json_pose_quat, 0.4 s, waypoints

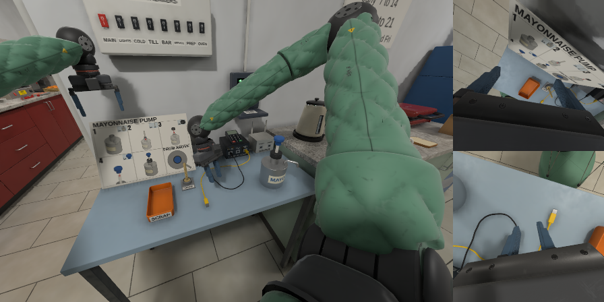R 529 -336 92, -33 -6 -94, -18 98 0, 34. L 882 -73 335, 0 0 -100, 0 -100 0, 110. Camera 132 -62 493, 66 -56 -50, -64 -77 0
{"right": {"position": [0.529, -0.336, 0.092], "rotation": [0.169, 0.088, -0.982, 0.018], "gripper": 0.034}, "left": {"position": [0.882, -0.073, 0.335], "rotation": [0.001, -1.000, 0.000, 0.001], "gripper": 0.110}}

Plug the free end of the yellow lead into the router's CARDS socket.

{"right": {"position": [0.515, -0.280, 0.069], "rotation": [0.180, -0.153, -0.971, -0.030]}, "left": {"rotation": [0.000, -1.000, -0.001, 0.000]}}
